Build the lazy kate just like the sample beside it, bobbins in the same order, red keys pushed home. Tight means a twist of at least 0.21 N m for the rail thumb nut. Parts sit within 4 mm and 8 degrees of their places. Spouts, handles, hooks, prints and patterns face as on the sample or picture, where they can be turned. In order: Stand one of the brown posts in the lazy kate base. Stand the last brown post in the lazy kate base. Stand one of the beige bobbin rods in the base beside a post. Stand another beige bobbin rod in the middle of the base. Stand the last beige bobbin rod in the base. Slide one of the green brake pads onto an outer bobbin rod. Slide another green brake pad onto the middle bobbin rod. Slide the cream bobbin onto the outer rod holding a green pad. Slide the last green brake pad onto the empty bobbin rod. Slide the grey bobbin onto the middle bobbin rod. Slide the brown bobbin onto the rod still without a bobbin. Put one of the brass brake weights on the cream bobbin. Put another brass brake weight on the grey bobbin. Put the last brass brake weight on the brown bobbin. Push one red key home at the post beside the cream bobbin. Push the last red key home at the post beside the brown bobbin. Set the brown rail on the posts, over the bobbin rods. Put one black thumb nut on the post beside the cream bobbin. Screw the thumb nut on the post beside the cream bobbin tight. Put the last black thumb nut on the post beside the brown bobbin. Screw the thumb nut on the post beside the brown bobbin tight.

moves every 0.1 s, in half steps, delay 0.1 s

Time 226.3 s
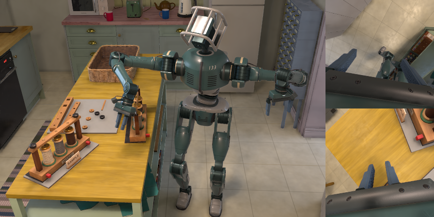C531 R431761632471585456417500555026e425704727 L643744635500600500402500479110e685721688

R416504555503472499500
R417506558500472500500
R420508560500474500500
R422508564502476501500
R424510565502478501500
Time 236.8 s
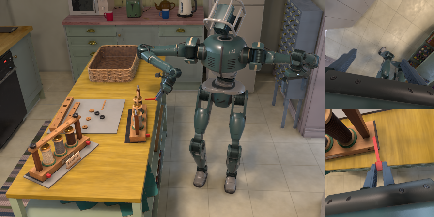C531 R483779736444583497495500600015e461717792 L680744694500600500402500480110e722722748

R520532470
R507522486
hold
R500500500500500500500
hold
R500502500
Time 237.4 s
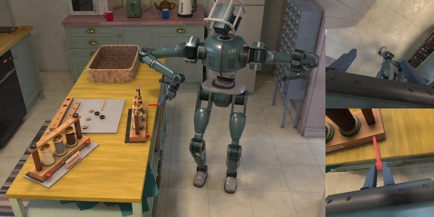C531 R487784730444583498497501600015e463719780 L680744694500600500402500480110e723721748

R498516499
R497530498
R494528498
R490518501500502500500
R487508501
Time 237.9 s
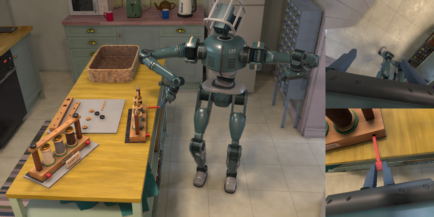C531 R485790730444583499498500600015e463721779 L680744694500600500402500480110e723721748

R486502500
R487500498
R487498498
R484498499
R483500501
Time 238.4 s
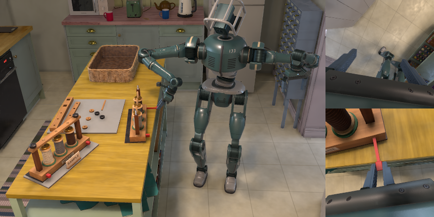C531 R482790730445584498498500600015e463721782 L680744694500600500402500480110e723721748

R487500501501500503500
hold
hold
R481500500
R469500499
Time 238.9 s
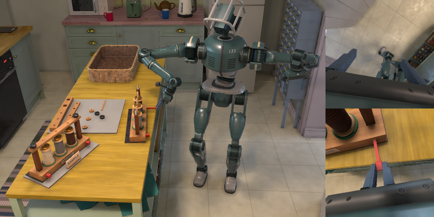C531 R481790730445583498497500600015e462721783 L680744694500600500402500480110e723721748

R465500499
R465500499
R465500499
R464500500
R464500500
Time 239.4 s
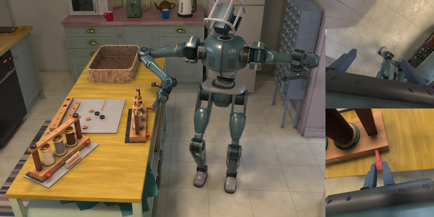C531 R474790729445583499498500600015e461721787 L680744694500600500402500480110e723721748

R465500499
R467500500
R472500498
hold
R493500500
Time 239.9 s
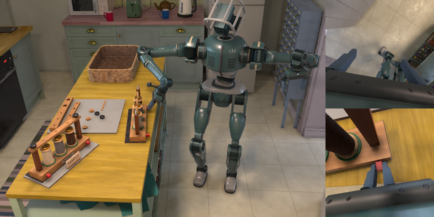C531 R467790729445583499498500600015e461721791 L680744694500600500402500480110e723721748

R496500499
hold
hold
R500500500500500500500
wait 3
R500500500500500500513
hold
hold
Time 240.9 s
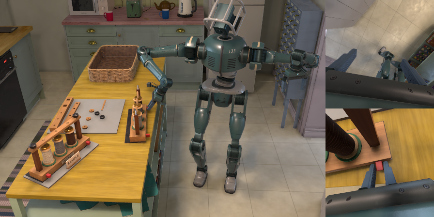C531 R467790729445583499498500600024e461721791 L680744694500600500402500480110e723721748

hold
R503494499
R512478500499500502500
R518466502
R517468511
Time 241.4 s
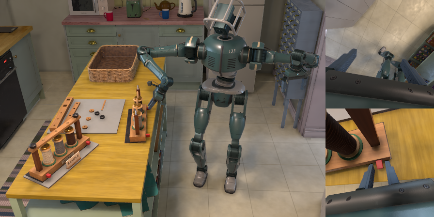C531 R470786729444583498498501600028e461720791 L680744694500600500402500480110e723721748

R507474526500494500500
R492478545499486497500
R476476558501478496500
R460474565501470496500
R447472566501468496500
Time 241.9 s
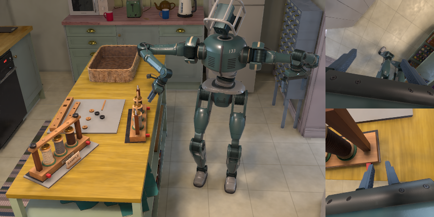C531 R465779742447584489481501598028e461720815 L680744694500600500402500480110e723721748

R439472563502466494500
R432472556503466495500e553524619
R424472546503466495500e551524593
R422476535503466495500e540518562
R422480523502468497500e526512536
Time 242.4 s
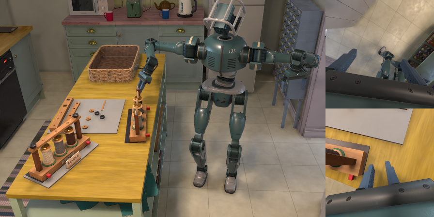C531 R446771756458587476451501587028e474726845 L680744694500600500402500480110e723721748

R431486514501474498500
R446496505503480499500
R465500499503486499500
R483500496
hold
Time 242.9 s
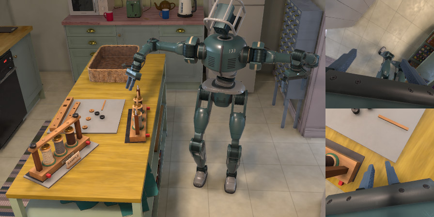C531 R433770758464588471438500578028e475726846 L680744694500600500402500480110e723721748

hold
hold
B504499500
B513497500
R498502499 B524496500
B534494500
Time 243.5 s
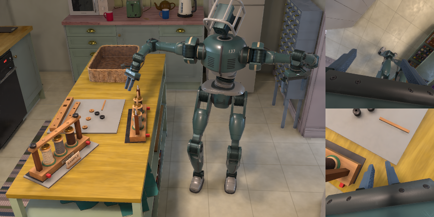C531 R432769755463588470438500578028e474726844 L679744692500600500402500480110e721721746

B543492500
B550490500
B556489500
B560489501
B562488501
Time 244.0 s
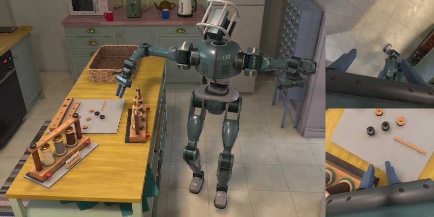C531 R419770730463588471438500578028e462726821 L666744667500600500402500480110e710721723

B563488500
B563488500
B560489500
B555489500
B548491500
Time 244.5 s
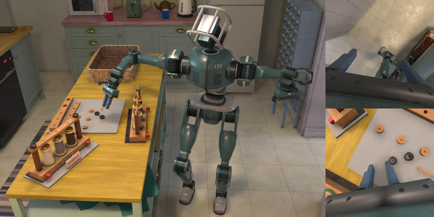C531 R402770699463588471438500578028e445726790 L649744635500600500402500480110e693721692

B541492501
B532494500
B523496500
B513498500
hold
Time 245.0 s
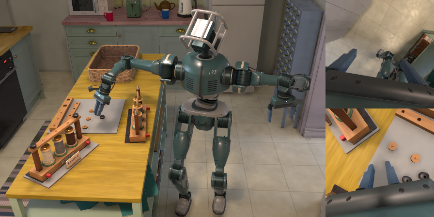C531 R393770682463588471438500578028e435726770 L640744619500600500402500480110e683721673

hold
hold
hold
hold
R483500515500496500500
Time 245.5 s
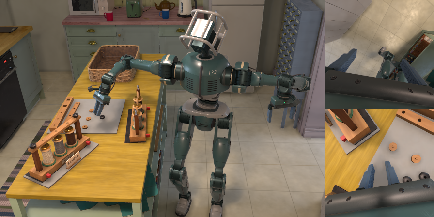C531 R393770682463588471438500578028e435726770 L641744619500600500402500480110e683721672

R464500529501490498500
R455500535502482497500
R450500539504476498500
R445500543504470498500e506506506
R443500546504468498510e502508501
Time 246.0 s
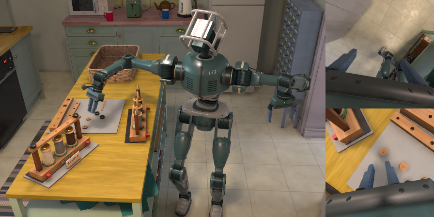C531 R381770692471590467424500565028e437727773 L641744619500600500402500480110e683721672

R442500548504468498500e496502495
R440500547504466498500e488500485
R441500545506466499500e482502476
R443502546506466499500
R441504550506466499500
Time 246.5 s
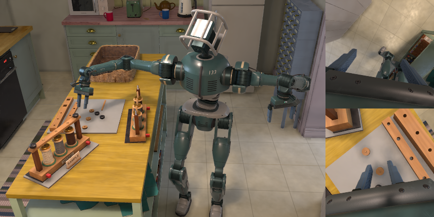C531 R366770703484592464409500541038e435727770 L640744619500600500402500480110e683721672

R441506550506468499500
R447508544507470500500
R452510540506472502500
R463510531504480501500
R474512521503486499500
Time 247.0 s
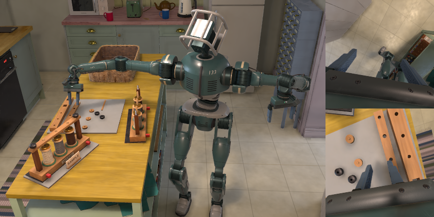C531 R351772716496594465401500512038e426723754 L640744619500600500402500480110e683721672

R487508513502492501500
hold
R499500502
hold
hold
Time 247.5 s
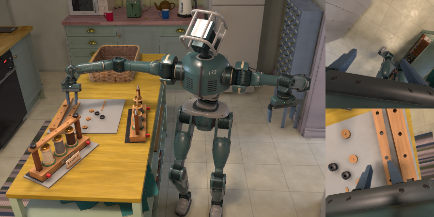C531 R350773718497594466400500508038e425722751 L641744619500600500402500480110e683721672

R489520491
R478540483
R473552482501500503500
R476554486503500507500
R486548493503500507500
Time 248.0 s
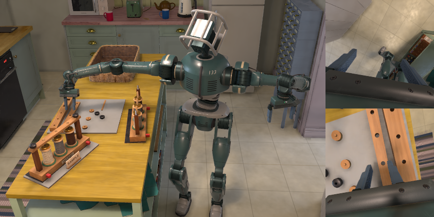C531 R345784714495594467400497508038e422721739 L640744619500600500402500480110e683721672

R492538497499500504500
R498522499
hold
hold
hold
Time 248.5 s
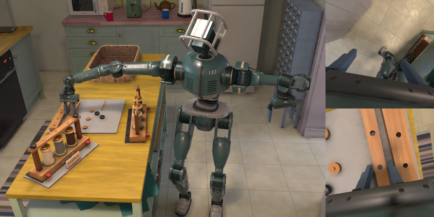C531 R344789714493594467400495508038e421723737 L640744619500600500402500480110e683721672

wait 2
R500502500
R500506500
R500510500
R500512500
R500510500
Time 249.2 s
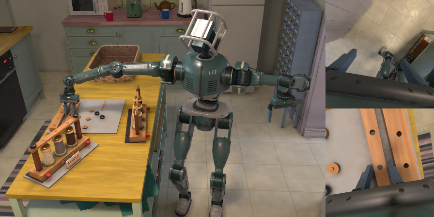C531 R344790714493594467400495508038e421724736 L640744619500600500402500480110e683721672

R500508500
R500506500
hold
hold
R499500502501500503484
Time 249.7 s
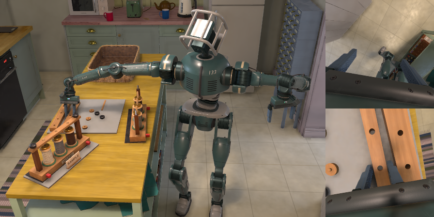C531 R344792714493594467400496508038e421725735 L640744619500600500402500480110e683721672

hold
hold
hold
hold
hold
R506484499500500493500
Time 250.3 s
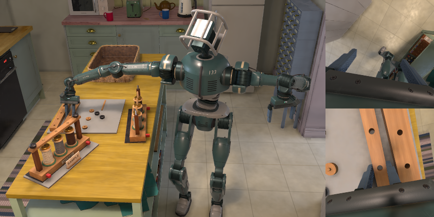C531 R344792714492594467401494508031e421724737 L640744619500600500402500480110e683721672

R514468500499500487500
R526468505
R533470512499500497500
R541466510
R553454504500498500500e535502592 Le501500498
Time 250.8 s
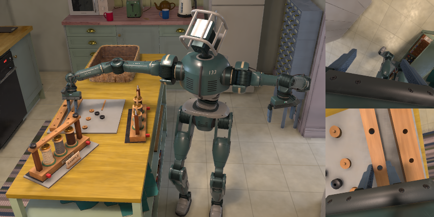C531 R351784716498594466400500508031e425722751 L640744619500600500402500480110e683721672

R562442493
R561440476
R549450463
R530472458499496497500
R514488464
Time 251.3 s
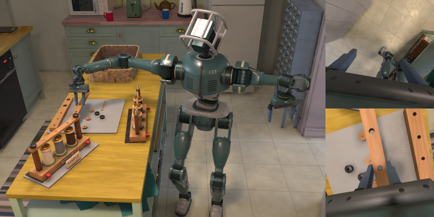C531 R364770710497594466400500508031e431722765 L641744619500600500402500480110e683721672

R506498480
R502500494
hold
R500500500
B498501500
B489504500
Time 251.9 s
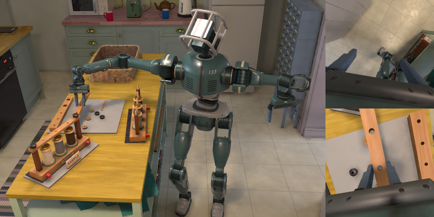C531 R365770706499594466400501507031e431721763 L640744619500600500402500480110e683721672

B474508500
B461513500
R503496507499500502500 B453516500
R502498501 B451517500
B455515501
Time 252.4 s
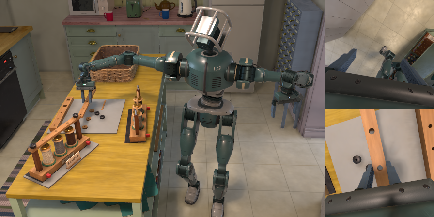C531 R375770720498594466400501506031e440721777 L650744632500600500402500480110e692721686

B465511501
B480506500
hold
hold
hold
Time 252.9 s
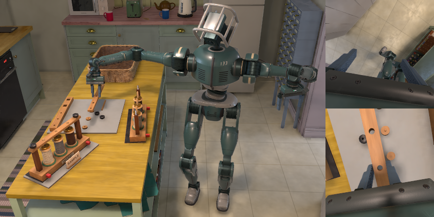C531 R385770734498594466400500506031e450721791 L660744646500600500402500479110e702721700

hold
hold
hold
hold
R514480497
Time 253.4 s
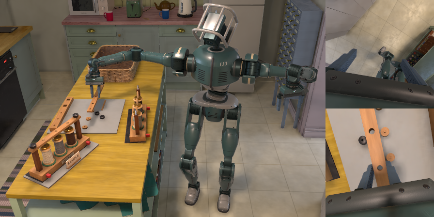C531 R384770733498594466400500506031e450721790 L659744645500600500402500479110e702721699

R530460491
R550450483499498502500
R569448476
R581448475500498500500e518504527
R585450472501496498500e518508524
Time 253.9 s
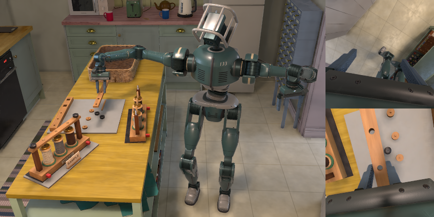C531 R397758729497594466400499506031e453721796 L660744646500600500402500479110e702721699

R589454470
R592456470499496497500
R591458471
R591462471498496499500e503504502
R592464470e498506499
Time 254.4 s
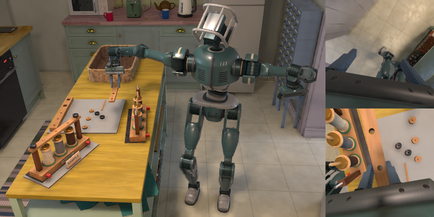C531 R422746721499594466400500503031e457721801 L660744646500600500402500479110e702721699

R593466468e494498491
R595470469501496498500e486500481
R596472467
R594480466499496497500
R592488465499496497500
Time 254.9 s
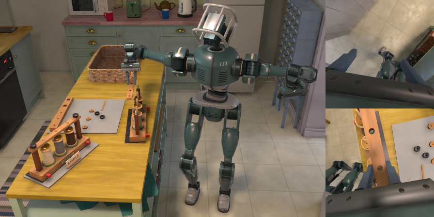C531 R448738712499594466400499500031e455721798 L660744646500600500402500479110e702721699

R579502468
R562518471500498500500
R538528475
R519532482
R506522492498498499500
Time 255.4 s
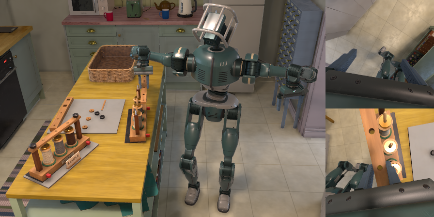C531 R465741704500594466400499498031e450719791 L660744646500600500402500479110e702721699

hold
hold
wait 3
R498498499
R499498497
hold
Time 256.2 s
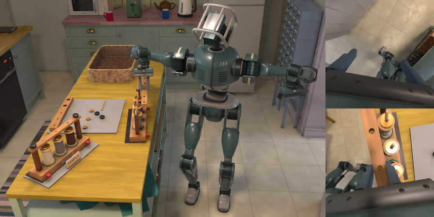C531 R465743703501594465400500498031e450719791 L660744646500600500402500479110e702721699

hold
hold
R485500483
R470502466
R460504455503500499500
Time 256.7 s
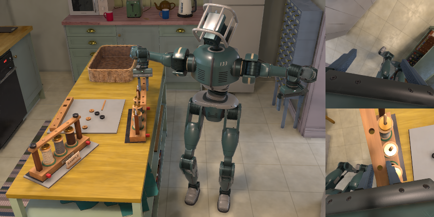C531 R463743701501594465400500498031e449719790 L660744646500600500402500479110e702721699

R459504454
R468504462
R476504475
R489500488
R498500496
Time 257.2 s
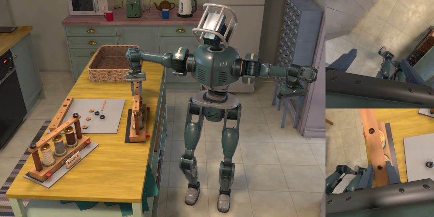C531 R454744691501594466400500498031e445717780 L660744646500600500402500479110e702721699

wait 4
R500500500
R500504500
R500508500499502502500
R500510500
R501510503
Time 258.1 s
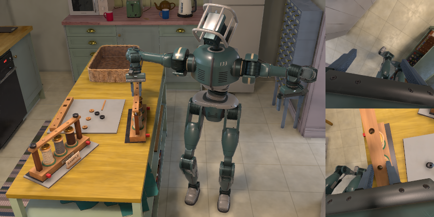C531 R454745690500594466400499498031e445717780 L660744646500600500402500479110e702721699

R499510502
R500510500
R501508498
R500508500
R500510500
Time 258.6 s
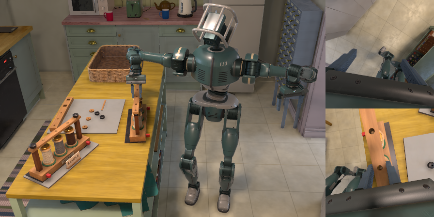C531 R454748691500594466400499499031e445717781 L660744646500600500402500479110e702721699

R500510500
R500510500
R502510501
R502508501
R500508500
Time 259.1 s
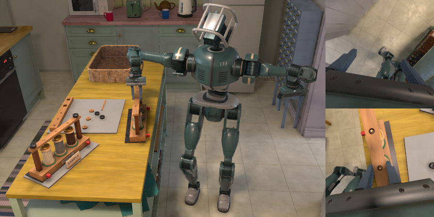C531 R454751691500594466400499499031e446717782 L660744646500600500402500479110e702721699

R498510499
R500508500e499508502
hold
R500500500
hold
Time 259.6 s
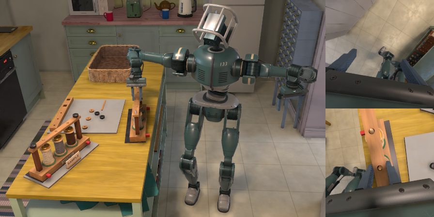C531 R454753691499594466400499499031e446718782 L660744646500600500402500479110e702722699

hold
R500500500
hold
hold
R500500500501500498515
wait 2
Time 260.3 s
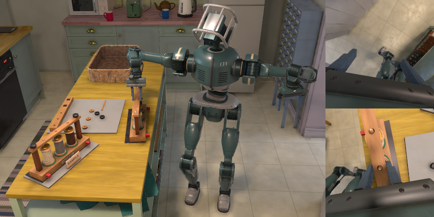C531 R454753691500594466400500499042e446718782 L660744646500600500402500479110e702722699

hold
R499496502
R500480507
R498464513
R490460515
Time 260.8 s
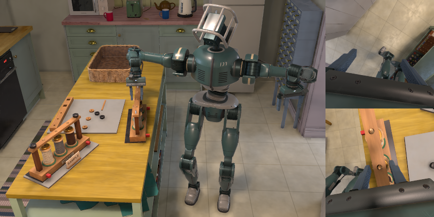C531 R454750692501594466400500499046e446718783 L660744646500600500402500479110e702722699

R477464516501498498500
R453480520506496499500
R432496527509496501500
R417510531512496500500
R408520535512494500500
